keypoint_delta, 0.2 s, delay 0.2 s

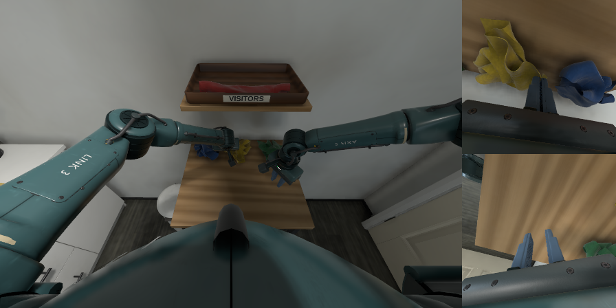R 174 500 314, 0 100 6, -57 -5 82, 23. L -24 545 527, -3 82 56, -100 1 -7, 2. Base. Head 0 48. Camera 595, 0 74 67, 100 0 0

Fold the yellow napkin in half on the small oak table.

R500500500 L494483443488510481496509487 B500500500 E501500
